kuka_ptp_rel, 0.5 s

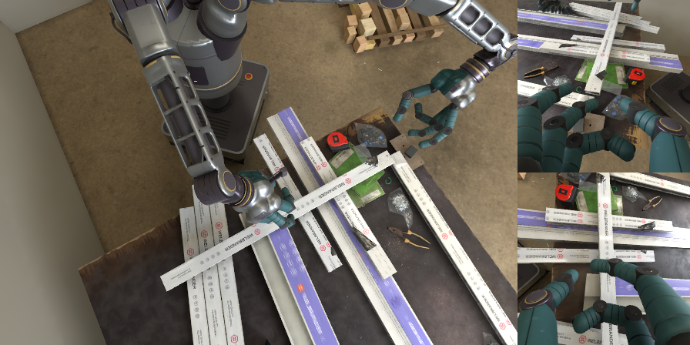R joints -46 73 -16 51 32 63 -19, 636 523 204, -17 46 -87, 72 67 21, 110, tips 0 -74 238, 37 -13 213, 0 65 235, -37 -35 156. L joints 87 48 -13 51 -132 -99 131, 222 919 162, 64 -43 -63, -56 -83 -1, 46, tips 0 51 232, 37 -78 235, 0 -23 235, -37 35 156. Torso joints 26. Camera 809 497 1175, -25 -7 -97, -27 96 0

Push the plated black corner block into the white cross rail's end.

END
